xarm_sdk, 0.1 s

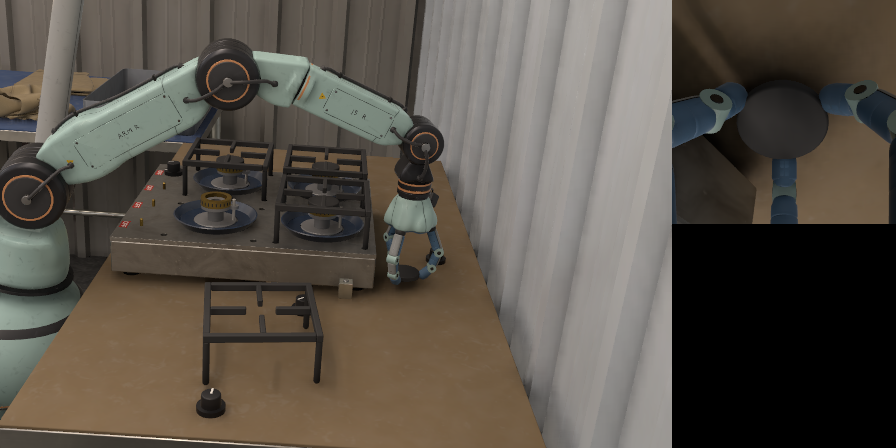R 606 87 28, 0 0 -100, 51 -86 0, 52, tips 0 -34 147, 29 17 146, -31 18 147. Base. Camera 456 -1279 659, 1 93 -37, 100 2 7
arm.set_servo_cartesian([605.6, 87.3, 27.5, -179.9, 0.0, 30.3])
arm.set_gripper_position(313)
arm.move_thumb(0.0, -34.1, 146.7)
arm.move_index(28.5, 16.7, 146.4)
arm.move_middle(-30.6, 17.9, 146.6)
base.move(0.0, 0.0, 0.0)

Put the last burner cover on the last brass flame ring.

arm.set_servo_cartesian([604.7, 86.8, 75.5, -179.9, 0.0, 30.3])
arm.set_gripper_position(224)
arm.move_thumb(0.0, -21.3, 142.9)
arm.move_index(11.7, 7.1, 140.0)
arm.move_middle(-13.6, 8.1, 140.8)
